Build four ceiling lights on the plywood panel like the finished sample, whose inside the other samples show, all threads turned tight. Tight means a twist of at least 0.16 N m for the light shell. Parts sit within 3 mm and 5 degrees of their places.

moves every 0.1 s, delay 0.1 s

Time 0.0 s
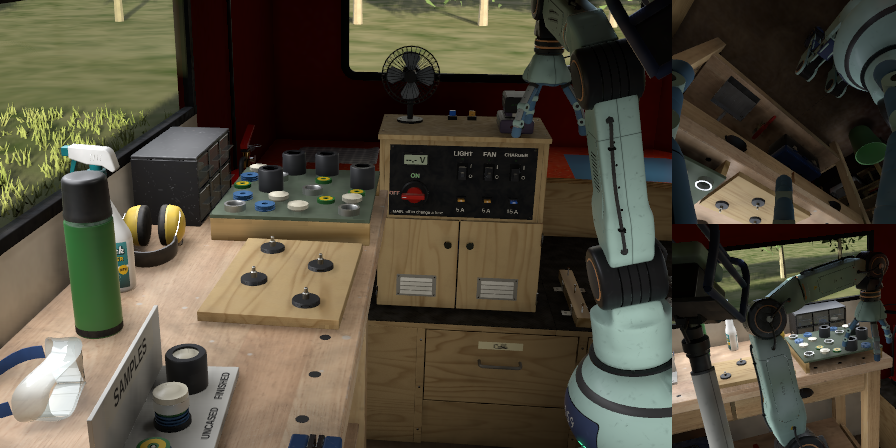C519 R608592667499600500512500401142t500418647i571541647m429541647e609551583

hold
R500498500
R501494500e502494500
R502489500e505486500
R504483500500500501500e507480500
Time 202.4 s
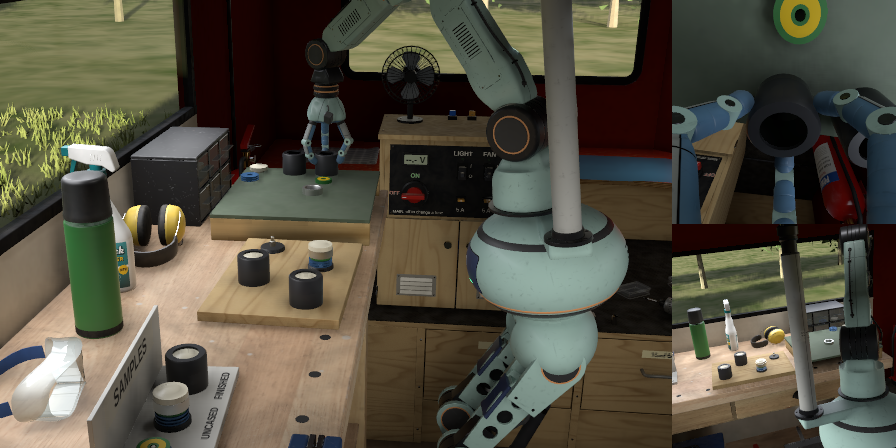C519 R496626739500600500411500545055t500465647i530518647m469518647e551514693

Rm515491495
R500497500
R500492500
R500485497500497500500
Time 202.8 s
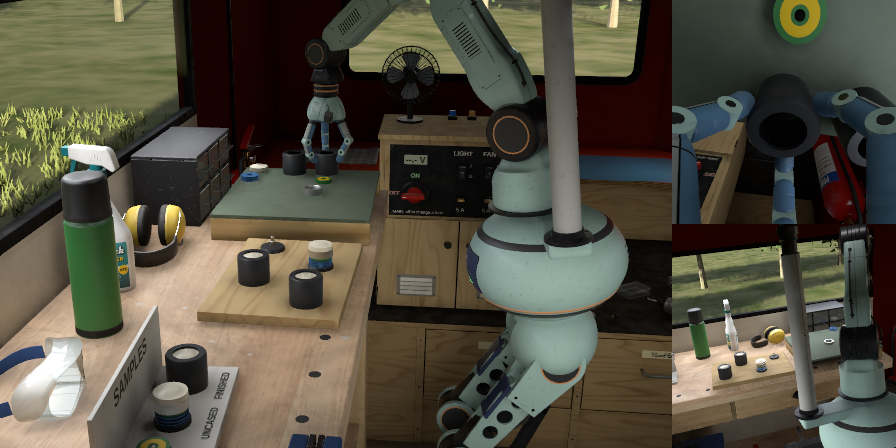C519 R496625739500600500411500545052t500465646i529517646m470517646e551514693

R500479491500492500500
R500478485500488500500
R500483481500484500500
R500488480500482499500
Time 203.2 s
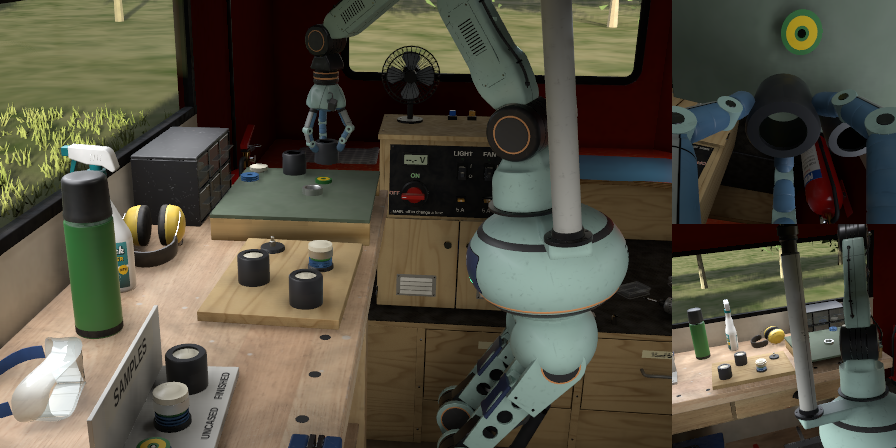C519 R496618735500600500407500536052t500465646i529517646m470517646e554511689

R499491480500482499500
R499493480500482500500
R500494479499482500500
R500494479499482500500
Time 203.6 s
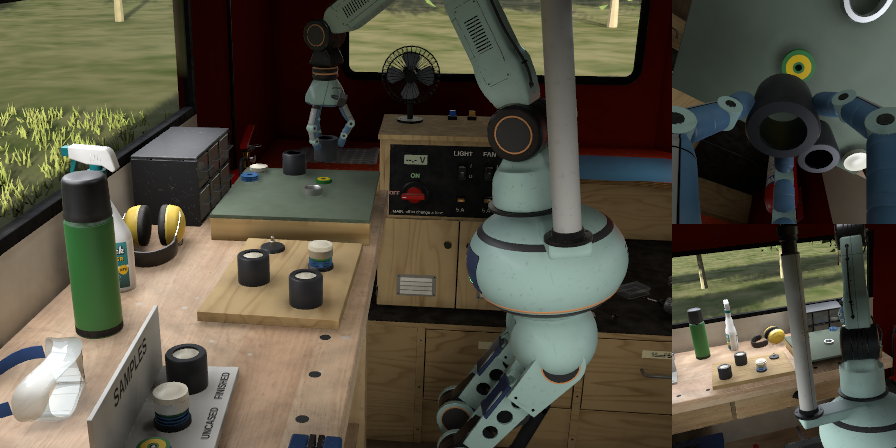C519 R495614726500600500400500509052t500465646i529517646m470517646e558508683

R500495479500482500500
R500496479500482500500
R499496479499482500500
R499497479499482500500
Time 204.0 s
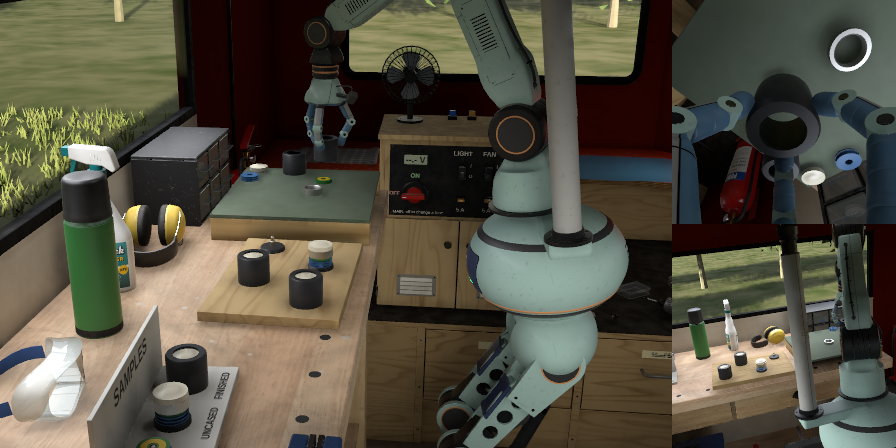C519 R495611717500600500402500481052t500465646i529517646m470517646e561506679

R500497480500482500500
R500498480500482500500
R500498479499482500500
R499498479499482500500
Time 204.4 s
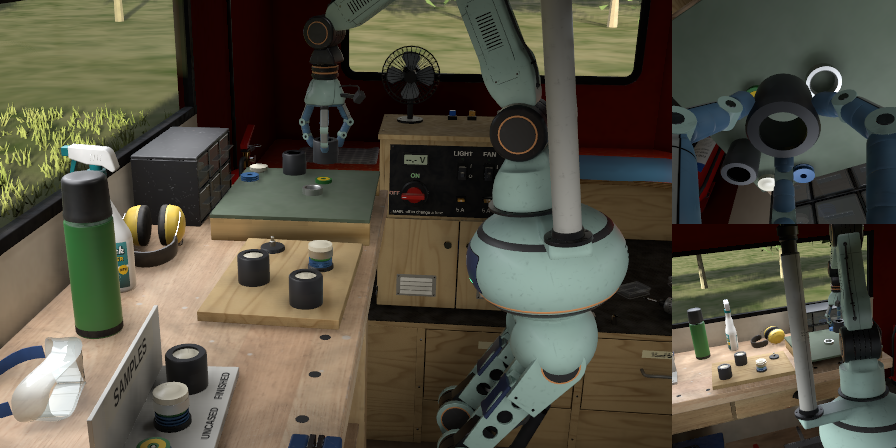C519 R495610707500600500413500452052t500465646i529517646m470517646e563504676

R499498480500482500500
R500499480500482500500
R500499479500482500500
R499498479499482500500
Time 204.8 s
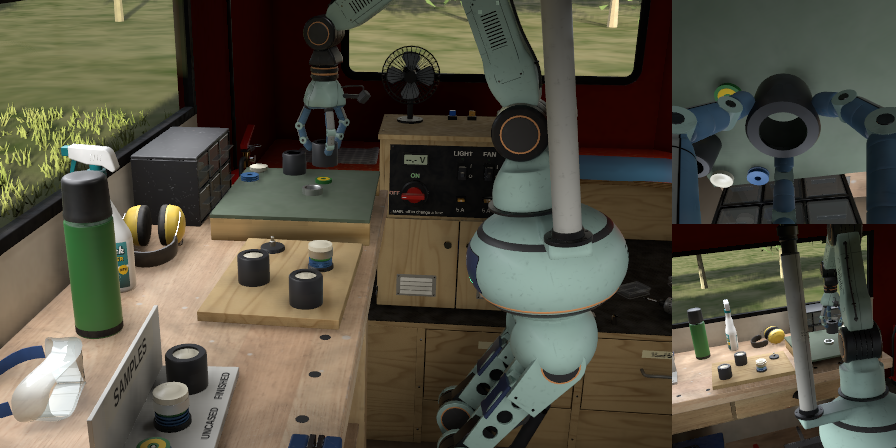C519 R495610699500600500427500432052t500465646i529517646m470517646e565503673

R500499479499482499500
R500499480500482500500
R499499479500482500500
R500499479500482500500
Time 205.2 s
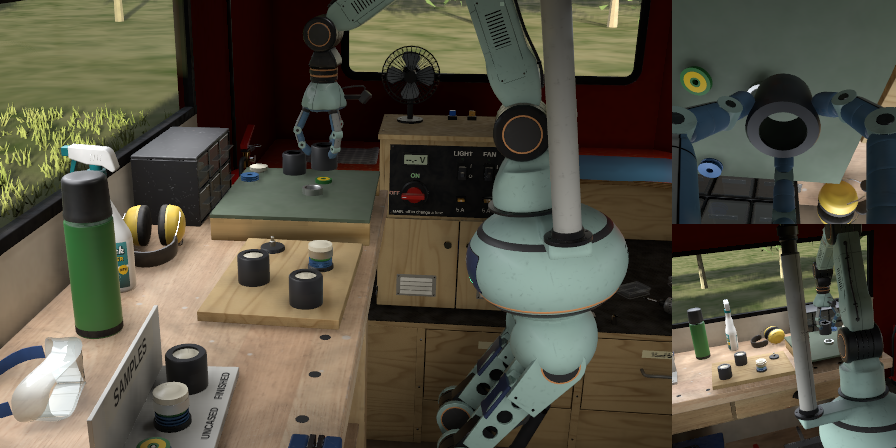C519 R495609688500600500452500413052t500465646i529517646m470517646e567502670

R500500479499482500500
R500500479499482500500
R500500479500482500500
R499499479500482500500
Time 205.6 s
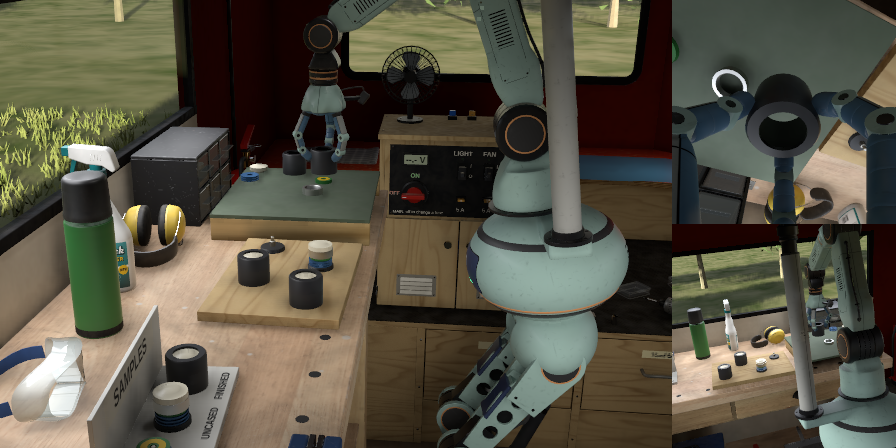C519 R494609679500600500477500403052t500465646i529517646m470517646e568502669

R499499480499482500500
R500500480499482500500
R500500479500482500500
R500500479500482500500
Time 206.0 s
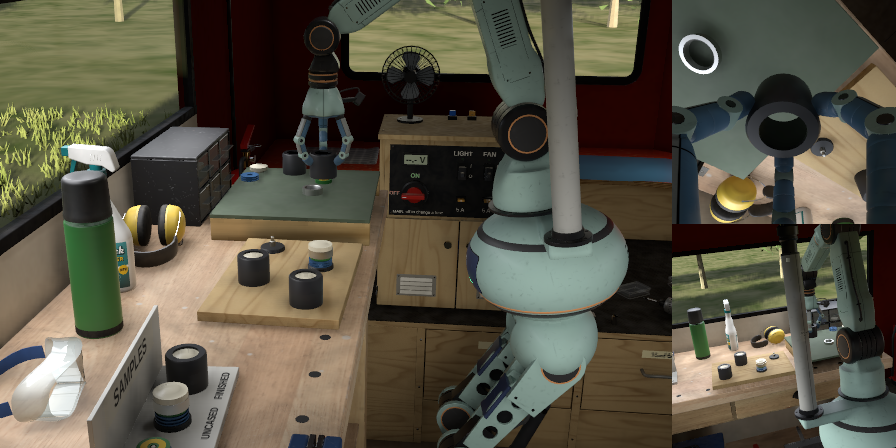C519 R494609671500600500501500400052t500465646i529517646m470517646e568502667

R499500479499482500500
R499500479499482500500
R500500479500482500500
R500500479500482500500
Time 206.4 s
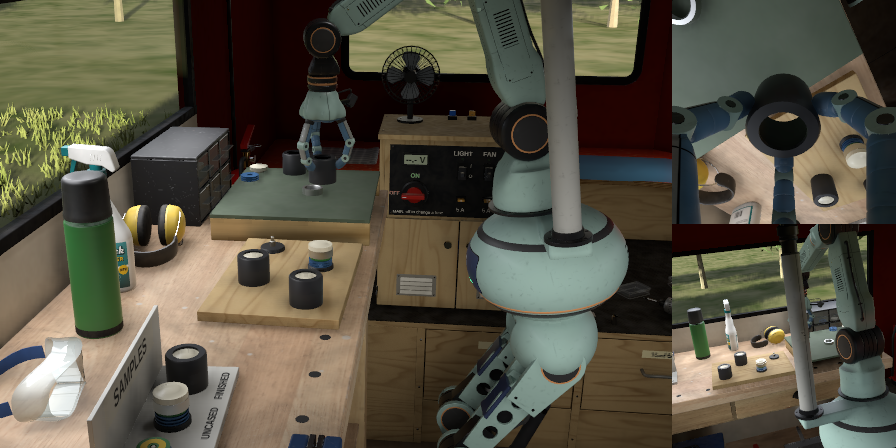C519 R494609662500600500529500404052t500465646i529517646m470517646e568502665

R500501479499482500500
R500501479499482500500
R500501480500482500500
R500501480500482500500
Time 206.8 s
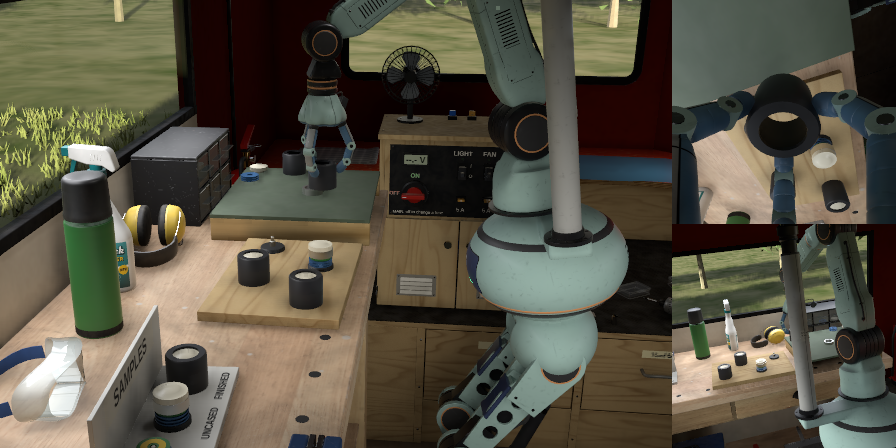C519 R494609652500600500557500418052t500465646i529517646m470517646e567502664

R499501479500482500500
R499500479499482500500
R500501479499482500500
R500501479500482500500i486490494
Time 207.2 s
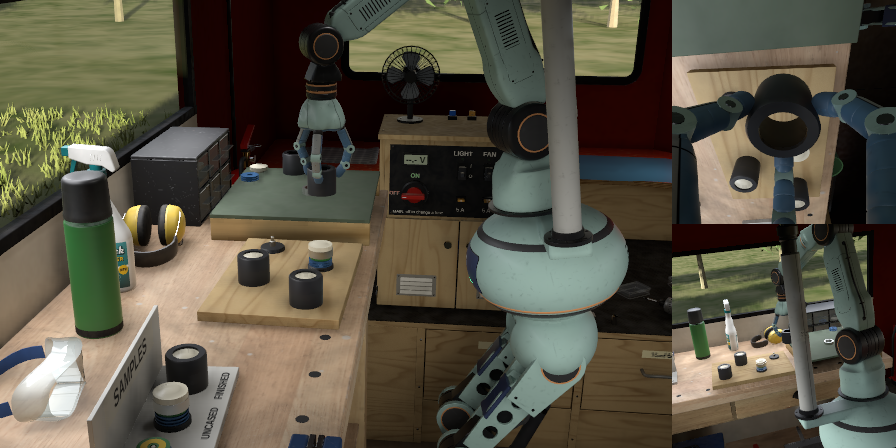C519 R493609643500600500578500437052t500465646i529517646m470517646e566502662

R500501479500482500500
R500502479499482500500
R499502480499482500500
R499502480500482500500
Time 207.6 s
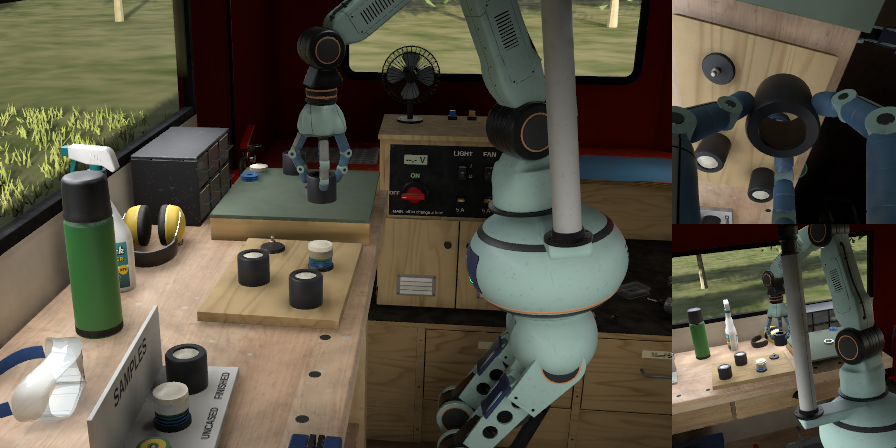C519 R493610633500600500592500461052t500465646i529516646m470517646e564503659

R500503479500482500500
R500503479499482500500
R500503480499483500500
R500504479500482500500
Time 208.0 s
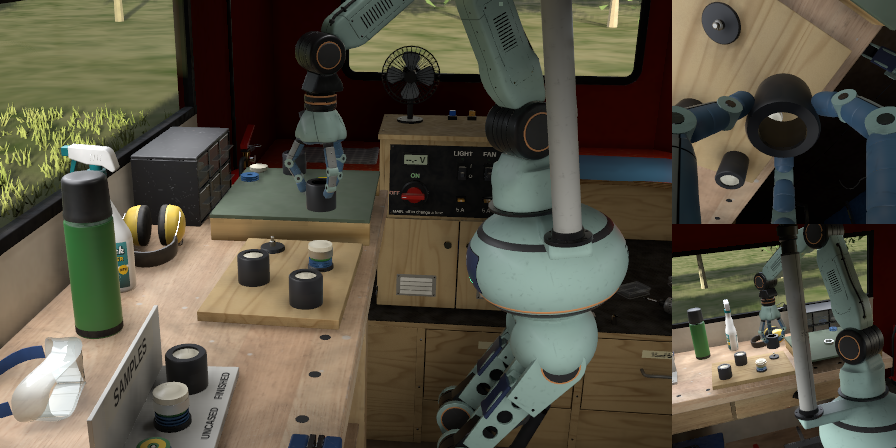C519 R493611625500600500599500484052t500465646i529516646m470517646e561505656

R499504478500482500500
R499505479499482500500
R500507480499482500500
R500510482500484500500
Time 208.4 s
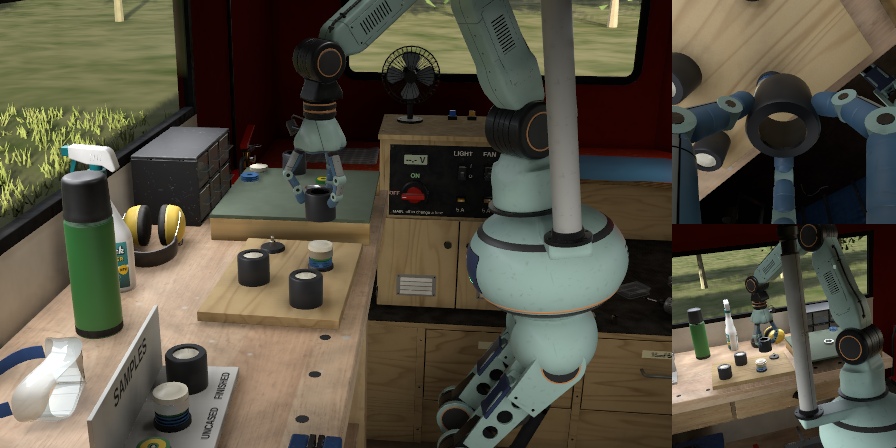C519 R493614615500600500599500515052t500465646i529516646m470517646e558506652

R500513484500486500500
R500513488499490500500
R500511495
R500507499500499501500
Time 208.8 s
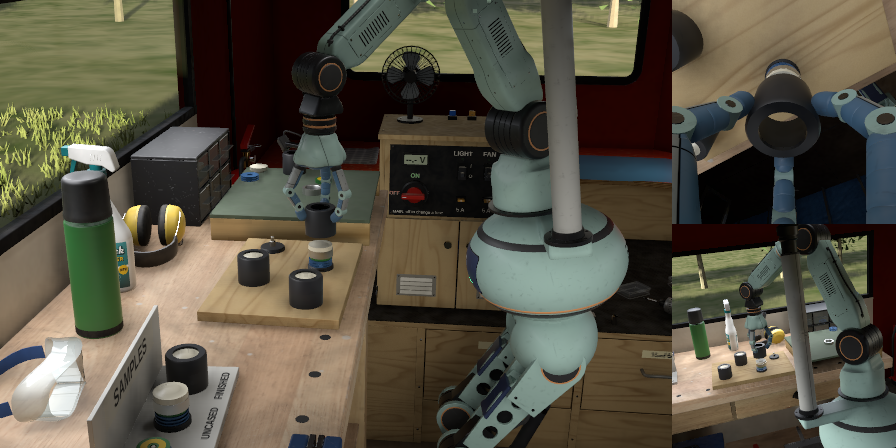C519 R493619609501600500594500533052t500465646i529516646m470517646e554509648

hold
hold
hold
R500503501
R500507501
